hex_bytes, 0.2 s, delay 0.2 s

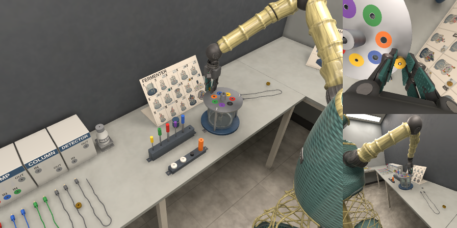R 199 915 1201, 0 100 0, -78 0 63, 23. Base. Camera 1112, -2 68 73, 100 3 0

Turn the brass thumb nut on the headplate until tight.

8008008007FE7FD7F6ADE800800800
